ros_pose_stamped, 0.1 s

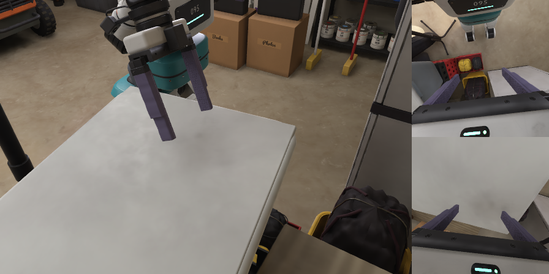R 513 -551 1092, 43 -13 -89, -9 98 -19, 128. L 372 -33 1155, 0 0 -100, 0 100 0, 128. Camera 832 -960 1478, -43 63 -64, 84 55 -3
right_pose: {position: {x: 0.5133, y: -0.5511, z: 1.0918}, orientation: {x: -0.067, y: 0.971, z: -0.083, w: 0.215}}
right_gripper: {position: 0.1280}
left_pose: {position: {x: 0.3716, y: -0.0329, z: 1.1548}, orientation: {x: 0.000, y: 1.000, z: -0.001, w: 0.001}}
left_gripper: {position: 0.1280}

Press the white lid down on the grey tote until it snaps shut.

right_pose: {position: {x: 0.5140, y: -0.5902, z: 1.0907}, orientation: {x: 0.002, y: 0.968, z: -0.077, w: 0.240}}
left_pose: {position: {x: 0.3716, y: -0.0329, z: 1.1550}, orientation: {x: 0.000, y: 1.000, z: -0.001, w: 0.001}}
